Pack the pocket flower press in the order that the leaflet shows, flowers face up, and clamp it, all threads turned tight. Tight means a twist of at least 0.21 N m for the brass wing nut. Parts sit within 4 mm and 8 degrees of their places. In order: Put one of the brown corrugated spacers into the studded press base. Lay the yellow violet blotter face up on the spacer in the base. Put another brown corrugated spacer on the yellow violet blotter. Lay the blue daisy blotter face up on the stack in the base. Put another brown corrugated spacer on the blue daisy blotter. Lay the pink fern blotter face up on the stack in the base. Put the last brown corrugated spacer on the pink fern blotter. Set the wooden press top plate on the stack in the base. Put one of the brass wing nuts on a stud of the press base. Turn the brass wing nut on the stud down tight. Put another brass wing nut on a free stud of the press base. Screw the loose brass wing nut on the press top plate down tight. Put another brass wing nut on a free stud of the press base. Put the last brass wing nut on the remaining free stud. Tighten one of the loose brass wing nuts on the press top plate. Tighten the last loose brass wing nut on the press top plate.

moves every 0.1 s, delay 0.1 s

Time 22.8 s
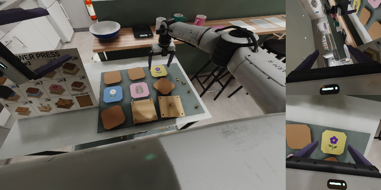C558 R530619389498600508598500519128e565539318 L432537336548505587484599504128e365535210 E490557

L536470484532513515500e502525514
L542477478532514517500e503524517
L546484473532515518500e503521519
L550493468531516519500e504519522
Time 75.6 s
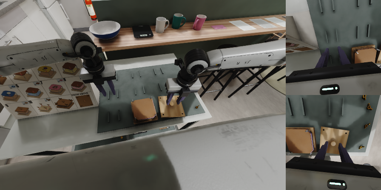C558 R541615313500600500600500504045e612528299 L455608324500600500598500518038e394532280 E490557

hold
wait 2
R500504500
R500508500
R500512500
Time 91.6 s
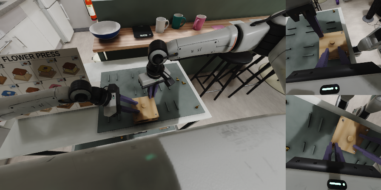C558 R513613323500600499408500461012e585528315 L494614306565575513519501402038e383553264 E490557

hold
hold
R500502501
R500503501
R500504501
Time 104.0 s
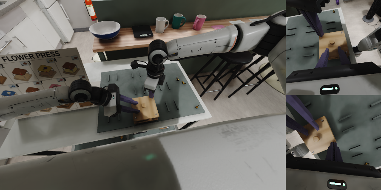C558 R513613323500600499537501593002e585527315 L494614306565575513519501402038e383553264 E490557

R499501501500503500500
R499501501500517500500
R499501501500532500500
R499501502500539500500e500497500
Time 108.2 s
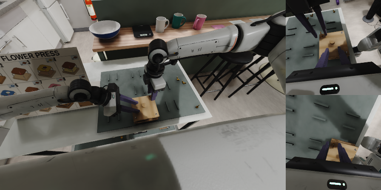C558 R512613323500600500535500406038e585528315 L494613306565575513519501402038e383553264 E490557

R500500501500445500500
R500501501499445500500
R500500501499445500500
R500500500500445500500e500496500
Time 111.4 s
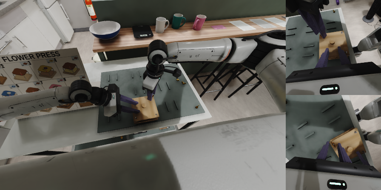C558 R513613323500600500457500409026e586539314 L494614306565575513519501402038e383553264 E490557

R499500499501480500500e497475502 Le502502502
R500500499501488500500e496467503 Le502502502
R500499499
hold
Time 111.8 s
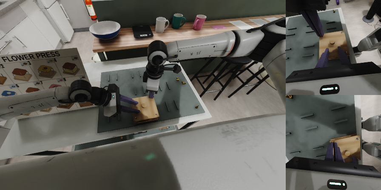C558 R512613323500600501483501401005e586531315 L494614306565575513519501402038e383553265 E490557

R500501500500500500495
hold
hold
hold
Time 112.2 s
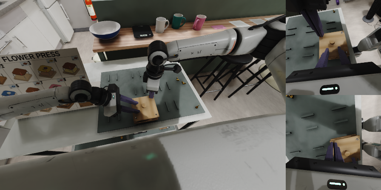C558 R512613323500600502483502401005e585530315 L494614306565575513519501402038e383553265 E490557

hold
R500501499
R500501499499500500500
hold
hold
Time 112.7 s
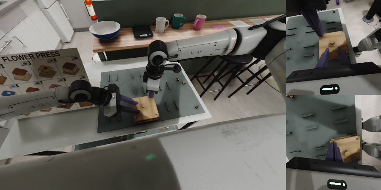C558 R512613323500600501483501401002e585530315 L494614306565575513519501402038e383553264 E490557

R500501501498515500504
R500501501498532500500
R500501501499540500500
R500501501500538500500
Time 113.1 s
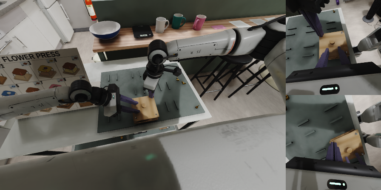C558 R512613323500600500454500411002e585531315 L494614306565575513519501402038e383553265 E490557

R500501501500524500500
hold
hold
hold
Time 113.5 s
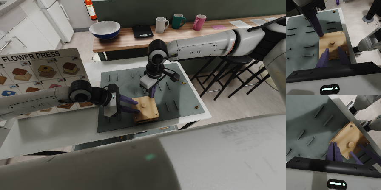C558 R512613323500600500431500428002e586531315 L494614306565575513519501402038e383553265 E490557

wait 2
R500501501500517500500e499498500
R500501501500535500500
R500501501500541500500
R500501501500538500500
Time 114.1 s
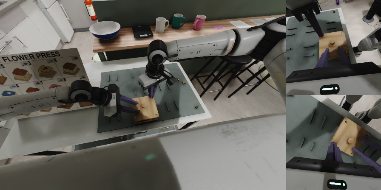C558 R513613323500600500411500455002e585531315 L494614306565575513519501402038e383553265 E490557

R500501500500523500500
R500501500500508500500
hold
hold
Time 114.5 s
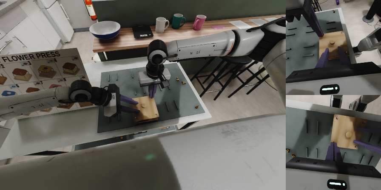C558 R513613323500600500402500482002e585532315 L494614306565575513519501402038e383553265 E490557

R500501500500517500500
R499501500500534500500e500499501
R499501500500540501500
R499501500500538501500
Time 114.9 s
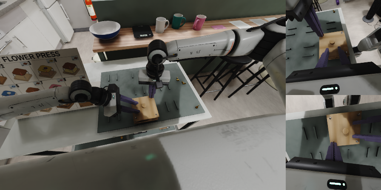C558 R513613323501600500401501515002e585532315 L494614306565575513519501402038e383553265 E490557

R499501500500524500500
hold
hold
hold
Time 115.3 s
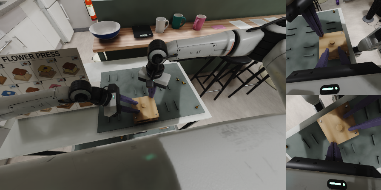C558 R513613323500600500409501542002e585532315 L494614306565575513519501402038e383553265 E490557

R499501501500517500500
R499501501500535500500
R499501501500541500500
R499501501500538501500e500498500 L498513499
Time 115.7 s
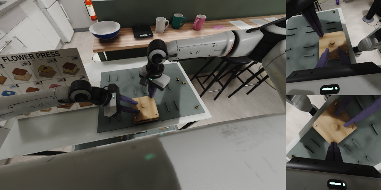C558 R513613323501600499428501570002e585532315 L494614306565575513519501402038e383553265 E490557

R499501501501523501500
R499501501500508500500
hold
R499501501500500500500
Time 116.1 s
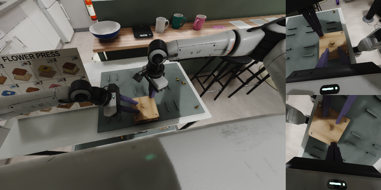C558 R513613323500600499451501587002e586532315 L494614306565575513519501402038e383553265 E490557

hold
R499501501500502500500
R499501501500517500500
R499501501500532500500
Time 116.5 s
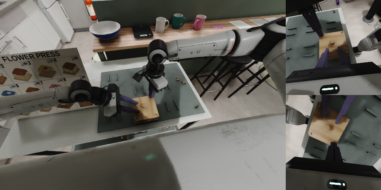C558 R513613323500600499455501590002e586532315 L494614306565575513519501402038e383553265 E490557

R499501501500539500500
R499501501501538500500
R499501501501524500500
hold
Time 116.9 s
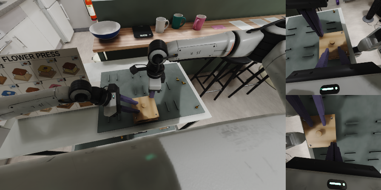C558 R513613323500600500507500600002e586533315 L494614306565575513519501402038e383553265 E490557

hold
hold
R499501501500517500500
R499501501500535500500
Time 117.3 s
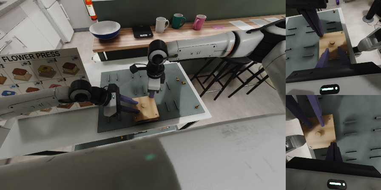C558 R513613323500600500514500599002e586533315 L494614306565575513519501402038e383553265 E490557

R499501501500541500500
R499501501500538500500
R499501502500523501500
R499501502500508501500
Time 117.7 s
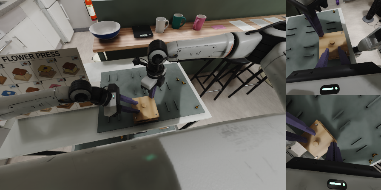C558 R513613323501600500564500577002e586534314 L494614306565575513519500402038e383553265 E490557

hold
hold
R499501502500517500500e500498500
R499501502500535500500
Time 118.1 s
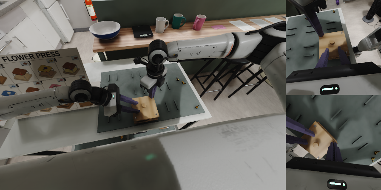C558 R513613323500600499569500573002e586534314 L494614306565575513519500402038e383553265 E490557

R499501502500541500500
R499501502500538500500
R499501502500524500500
hold
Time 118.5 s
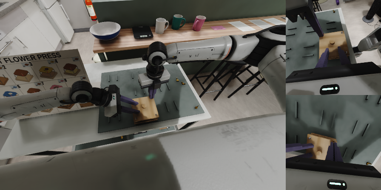C558 R513615323500600499597500525002e586536314 L494615306565575513519500402038e383553265 E490557

hold
hold
R499501502500517500500
R499501502500534500500
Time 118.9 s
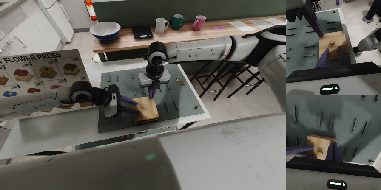C558 R513615323500600499598500519002e586536314 L494615306565575513519500402038e383553265 E490557

R499501502500540500500
R499501502501538500500
R500501502501524500500
hold
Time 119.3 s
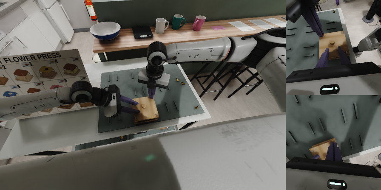C558 R513615323501600499594499465002e586538314 L494615306565575513519500402038e383553265 E490557

R500501502500502500500
hold
hold
R500501502501517500500
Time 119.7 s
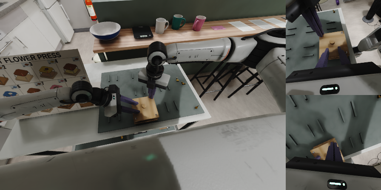C558 R513615323500600499592499461002e586538314 L494615306565575513519500402038e383553265 E490557

R500501502501534500500
R500501502500540500500e500500500
R500501502500538500500
R500501502500524500500
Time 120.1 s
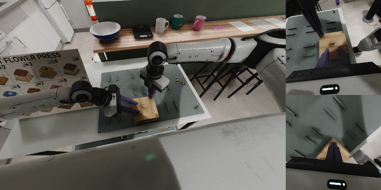C558 R513615323500600499564499423002e586538314 L494615306565575513519500402038e383553265 E490557

hold
hold
hold
R500501501500522500500
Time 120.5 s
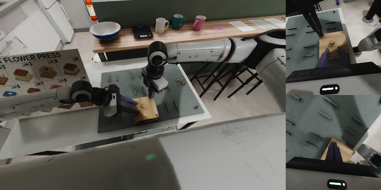C558 R513614323500600499553499415002e586538314 L494615306565575513519500402038e383553265 E490557

R500501501500539500500
R500501501500528500500
R500501501500510500500
hold
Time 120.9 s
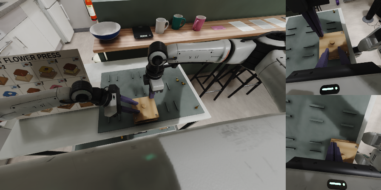C558 R512615323500600499518499402002e587539314 L494615306565575513519500402038e383553265 E490557

hold
R500501501500500500536
hold
hold
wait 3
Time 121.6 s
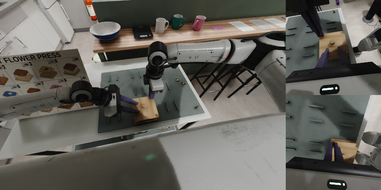C558 R512615323500600500517500402019e587540314 L494615306565575513519500402038e383553265 E490557

hold
hold
R500501501500497500500
R500501501500479500500
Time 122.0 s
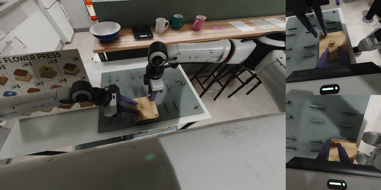C558 R512615323500600500518500402038e587540314 L494615306565575513519500402038e383553265 E490557

R500501501500459500500
R500500501500450500500
R500500501500448500500e499493501
R500500501500448500500
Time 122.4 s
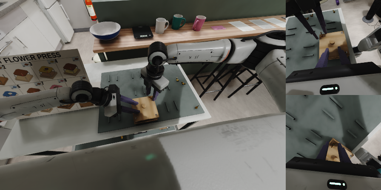C558 R513615323500600500571500429038e587539314 L494615306565575513519500402038e383553265 E490557

R500500501500448500500
R500500500500448500500
R500500501500449500500
R500500501500449500500
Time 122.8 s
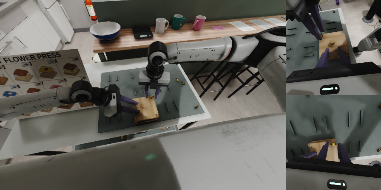C558 R513614323500600500600500500038e586537314 L494615306565575513519500402038e383553265 E490557

R500501501499448500500
R500501501499448500500e498494501
R500501501500448500500
R500500500500448500500
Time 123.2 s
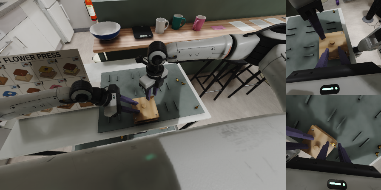C558 R513614323500600500571500571038e586535314 L494615306565575513519500402038e383553265 E490557

R500500501500449500469
R500501501499449500500
R500501501499452500500
R500501501500470500500
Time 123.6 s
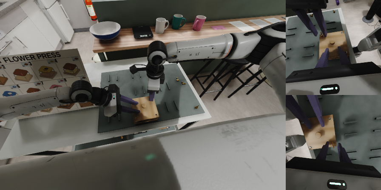C558 R513614323500600499501501600038e586534314 L494615306565575513519500402038e383553265 E490557

R500501501500489500500
hold
R500501500500500500495
hold
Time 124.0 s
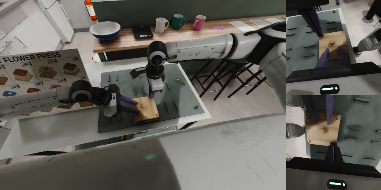C558 R513614323500600500482500598002e586534315 L494615306565575513519500402038e383553265 E490557

hold
hold
R500501501500518500500
R500501501500535500504e500499500
R500501501500541500500
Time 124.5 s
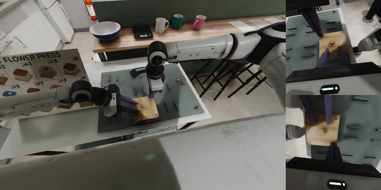C558 R513614323500600500493500600002e586535314 L494615306565575513519500402038e383553265 E490557

R500501501500538500500
R500501501500524500500
hold
hold
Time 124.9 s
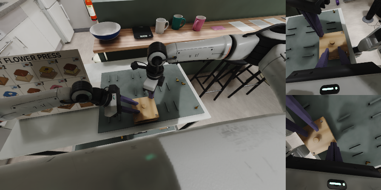C558 R513615323501600500542500591002e586535314 L494615306565575513519500402038e383553265 E490557

hold
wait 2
R500501501500518501500
R500501501500535500500
R500501501500541500500
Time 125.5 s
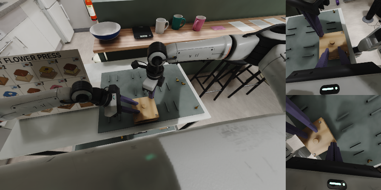C558 R513615323500600500552500585002e586536314 L494615306565575513519500402038e383553265 E490557

R500501501500538500500e500501500
R500501501500524500500
hold
hold
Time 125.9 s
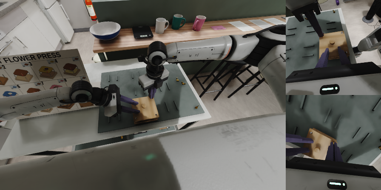C558 R513614323500600500587500550003e586536314 L494615306565575513519500402038e383553265 E490557

hold
R499501501500525500500
R499501501500545500500
R500501500500534501504
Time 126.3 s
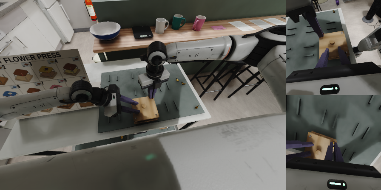C558 R513614323501600500596500529008e586536314 L494615306565575513519500402038e383553265 E490557

R500501500500515501504
R500501500500506500504
hold
hold
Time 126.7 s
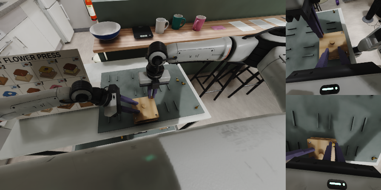C558 R513614323500600500599500512013e586537314 L494615306565575513519500402038e383553265 E490557

R500501500499504500504
hold
hold
R500501500499502500526
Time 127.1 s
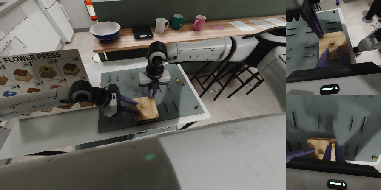C558 R513614323500600500599500510013e586537314 L494615306565575512519500402038e383553265 E490557

hold
R499500501500502500500
hold
R500500501
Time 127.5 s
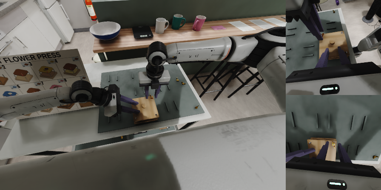C558 R512614323500600500600500508039e586537314 L494615306565575513519500402038e383553265 E490557

hold
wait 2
R500495501
R501489501500498500489
R509484500500492500500
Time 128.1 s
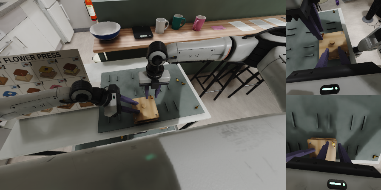C558 R513613323500600500600500508039e586537314 L494615306565575513519500402038e383553265 E490557

R519484498500484500500
R531490496499472500500e529490488
R542497495499462500500e537492481
R548501494499457500500
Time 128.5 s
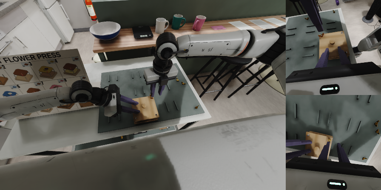C558 R521607322500600500594500533028e594532311 L494614306566575513519500402038e383553265 E490557

R550501493500455500500
R550501493500454499500
R549501494499454499500
R549501494499454499500
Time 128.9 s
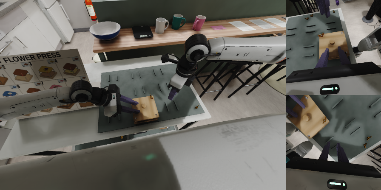C558 R542607319499600500554500584028e614532298 L494615306565575513519500402038e383553265 E490557

R550501493499454499500
R550501493499454499500
R548501494499455500500
R543504495500459500500
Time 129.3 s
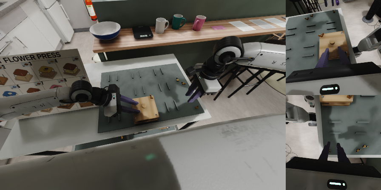C558 R564607316500600500487500599028e629532279 L494615306565575513519500402038e383553265 E490557

R536509496500465499500
R524516497500477499500
R513521499500488499500
R505522500500495499500
